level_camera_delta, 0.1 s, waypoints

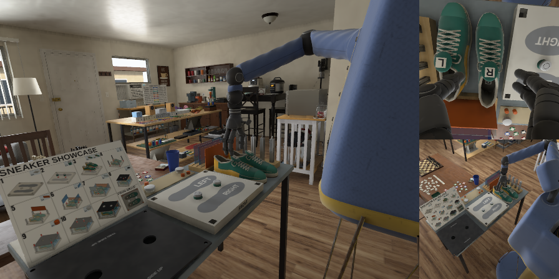R 120 318 1129, 0 100 0, -59 0 -81, 104, tips 0 -64 177, 15 63 178, -15 63 178. Base. Camera 476, -1 23 97, 100 4 0

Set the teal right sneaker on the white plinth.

R500508499500500500501t500499500i500500500m500500500 B500500500
